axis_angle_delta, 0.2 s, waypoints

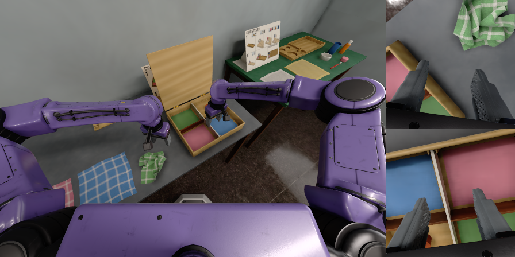R 517 -107 157, 1 0 -100, -52 85 0, 56. L 376 140 204, 0 0 -100, 23 97 0, 56. Base. Head 0 57. Camera 112 0 710, 54 0 -84, 0 -100 0

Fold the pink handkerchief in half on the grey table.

right position: 0.4 0.0 -0.3; rotation: -0.12 0.99 -0.01 0.4
left position: 0.5 0.0 -0.2; rotation: 0.01 1.00 0.02 0.4
base: -0.9 0.0 0.1
head: 0.0 -0.1
